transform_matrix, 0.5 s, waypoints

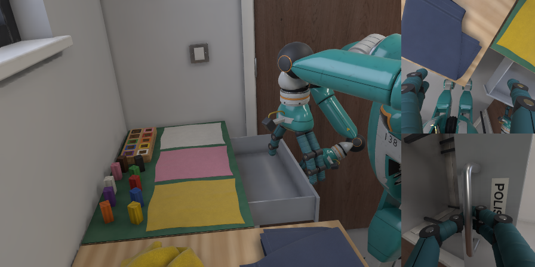R 76 -432 704, 81 -37 -46, 42 -18 89, 0, tips 0 -4 143, 12 0 143, -12 0 143. L 432 -87 1031, 0 0 -100, 0 -100 0, 126, tips 0 75 145, 12 -74 147, -12 -74 147. Base. Camera 885 411 1415, -38 -83 -41, -89 45 -10
right matrix: 0.414 0.418 0.809 0.076 0.910 -0.183 -0.371 -0.432 -0.007 0.890 -0.456 0.704; gripper: 0.000; thumb: 0.000 -0.004 0.143; index: 0.012 0.000 0.143; middle: -0.012 0.000 0.143
left matrix: 1.000 0.000 -0.001 0.432 0.000 -1.000 0.000 -0.087 -0.001 0.000 -1.000 1.031; gripper: 0.126; thumb: 0.000 0.075 0.145; index: 0.012 -0.074 0.147; middle: -0.012 -0.074 0.147
base: 0.000 0.000 0.000

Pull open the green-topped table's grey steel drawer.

right matrix: 0.413 0.423 0.806 0.061 0.911 -0.184 -0.370 -0.425 -0.008 0.887 -0.461 0.706; thumb: 0.000 0.021 0.126; index: 0.012 -0.015 0.133; middle: -0.012 -0.015 0.133
left matrix: 1.000 0.000 0.000 0.432 0.000 -1.000 -0.001 -0.087 0.000 0.001 -1.000 1.031
